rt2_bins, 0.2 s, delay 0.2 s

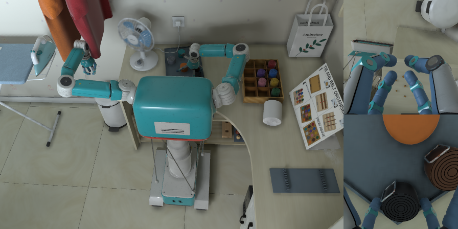R 450 -67 39, 7 11 -99, 21 -97 -9, 126, tips 0 -105 99, 104 0 100, 0 52 124, -52 0 124. L 279 558 198, -1 1 -100, 60 80 0, 20, tips 0 17 123, 17 0 123, 0 -17 123, -17 0 123. Base. Camera -1026 -188 1621, 57 11 -81, 10 -99 -7

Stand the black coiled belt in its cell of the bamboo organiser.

0 128 127 128 128 128 128 10 128 128 128 128 128 128 128 122 127 134 128 127 128 128 128 128 128 128 215 128 128 128 128 128 128 128 128 128 128 128 128 128 128 128
